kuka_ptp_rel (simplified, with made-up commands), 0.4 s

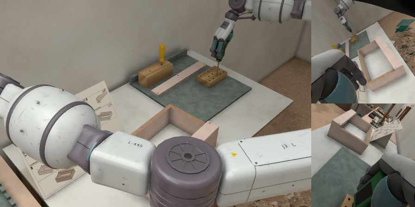R joints 70 64 -62 69 115 -75 -81, 681 -529 195, 1 1 -100, 25 97 1, 33, tips 6 31 151, 34 81 154, 11 88 155. L joints 109 53 -98 56 132 -92 -91, 748 475 406, 0 0 -100, 8 100 0, 51, tips 21 -22 153, 30 -93 155, 6 -93 155. Torso joints 548. Base. Camera 190 902 1078, 40 -66 -63, -85 -52 0

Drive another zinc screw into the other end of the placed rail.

R: PTP_REL {A1 0.03, A2 0.11, A3 0.02, A4 0.21, A5 -0.01, A6 0.05, A7 0.10}
R: GRIP(18.1)
R: SET_thumb({thumb_x 1.0, thumb_y -0.1, thumb_z 1.1})
L: PTP_REL {A1 0.08, A2 0.11, A3 0.03, A4 0.14, A5 -0.01, A6 0.00, A7 0.03}
L: GRIP(51.0)
